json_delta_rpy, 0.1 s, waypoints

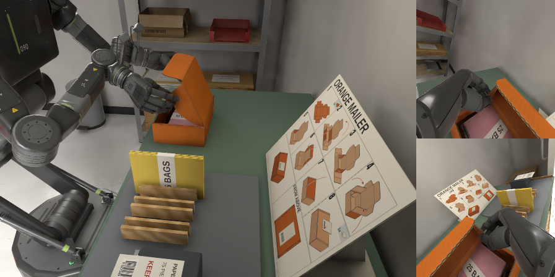R 522 -91 974, 84 30 -46, 33 -94 0, 0, tips 17 40 124, 23 56 126, 4 53 125, -12 54 121, -27 50 109. L 530 101 975, 82 -34 -46, -39 -92 -1, 0, tips 16 -39 124, 21 -55 125, 4 -52 125, -12 -51 120, -27 -51 110. Base. Camera 703 -861 1370, -8 82 -56, 99 10 1

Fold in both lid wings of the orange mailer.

{"right": {"position": {"x": -18.7, "y": 3.5, "z": -29.4}, "rotation": {"roll": -0.1, "pitch": 0.5, "yaw": 2.8}, "thumb": {"thumb_x": -0.5, "thumb_y": 16.9, "thumb_z": -6.9}, "index": {"index_x": -2.4, "index_y": -14.7, "index_z": -5.4}, "middle": {"middle_x": -0.4, "middle_y": -3.7, "middle_z": -1.8}, "ring": {"ring_x": -0.7, "ring_y": 1.2, "ring_z": 0.2}, "little": {"little_x": 0.4, "little_y": 0.2, "little_z": -0.1}}, "left": {"position": {"x": -18.3, "y": -1.8, "z": -29.6}, "rotation": {"roll": 0.1, "pitch": 1.0, "yaw": -2.7}, "thumb": {"thumb_x": -0.3, "thumb_y": -18.5, "thumb_z": -7.8}, "index": {"index_x": -0.8, "index_y": 11.0, "index_z": -4.2}, "middle": {"middle_x": 0.2, "middle_y": 5.4, "middle_z": -2.9}, "ring": {"ring_x": 0.0, "ring_y": 0.8, "ring_z": -0.4}, "little": {"little_x": -0.1, "little_y": 0.1, "little_z": 0.0}}}
